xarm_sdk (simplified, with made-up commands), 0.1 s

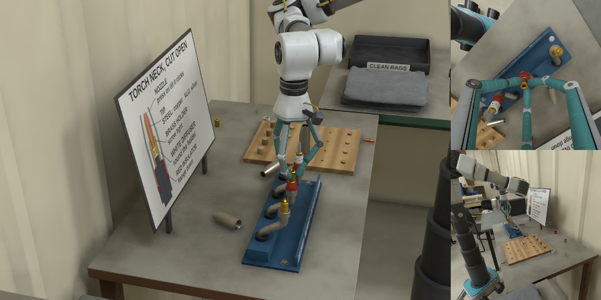R 427 -50 168, 0 0 -100, 98 -20 0, 12, tips 0 -16 197, 9 5 197, -8 8 198. Base. Camera 831 1052 869, -20 -86 -48, -97 24 -2
arm.set_servo_cartesian([427.3, -50.0, 167.6, 179.9, 0.1, 78.7])
arm.set_gripper_position(59)
arm.move_thumb(0.0, -15.5, 197.3)
arm.move_index(8.7, 5.3, 196.6)
arm.move_middle(-8.5, 8.0, 197.7)
base.move(0.0, 0.0, 0.0)

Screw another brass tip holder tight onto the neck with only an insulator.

arm.set_servo_cartesian([424.8, -50.6, 167.6, 179.9, 0.1, 78.7])
arm.set_gripper_position(153)
arm.move_thumb(0.0, -21.6, 198.9)
arm.move_index(21.3, 11.4, 198.7)
arm.move_middle(-19.1, 11.8, 198.8)
base.move(0.1, 0.1, 0.0)
